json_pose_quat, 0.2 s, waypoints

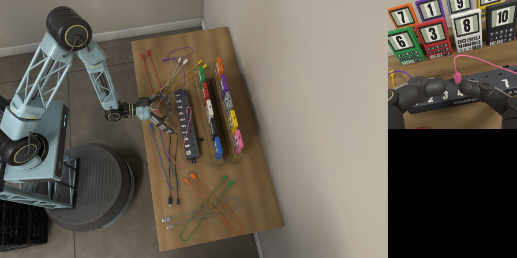R 650 237 122, 96 12 -26, 5 -96 -26, 17, tips 0 -21 158, 30 125 157, 0 19 160, -30 125 157. Base. Camera 737 -374 1420, 2 35 -94, 100 -6 0
{"arm": {"position": [0.650, 0.237, 0.122], "rotation": [0.120, -0.791, 0.061, -0.598], "gripper": 0.017, "thumb": [0.000, -0.021, 0.158], "index": [0.030, 0.125, 0.157], "middle": [0.000, 0.019, 0.160], "ring": [-0.030, 0.125, 0.157]}, "base": [0.000, 0.000, 0.000]}

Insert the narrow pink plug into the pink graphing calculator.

{"arm": {"position": [0.642, 0.239, 0.126], "rotation": [0.138, -0.831, 0.142, -0.520]}}
